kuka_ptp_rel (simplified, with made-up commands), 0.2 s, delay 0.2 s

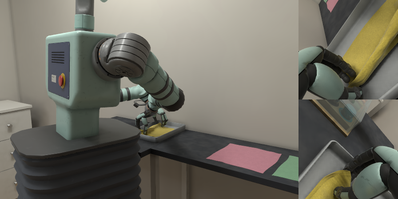R joints 64 -5 -65 56 93 -64 -25, 380 212 22, 0 0 -100, -22 98 0, 19, tips 12 24 104, 18 55 106, 3 55 105. L joints 30 37 -16 79 92 -80 -38, 529 260 22, 14 4 -99, -37 93 -2, 18, tips 13 -24 104, 18 -55 105, 3 -55 105. Torso joints 285. Base. Camera -338 -905 429, 56 81 -18, 82 -57 -2

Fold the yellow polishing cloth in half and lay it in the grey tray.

R: PTP_REL {A1 1.61, A2 -0.34, A3 -1.55, A4 -0.47, A5 1.36, A6 1.13, A7 0.51}
R: GRIP(18.9)
L: PTP_REL {A1 -0.30, A2 0.91, A3 0.42, A4 0.54, A5 0.99, A6 -0.54, A7 0.04}
L: GRIP(18.2)
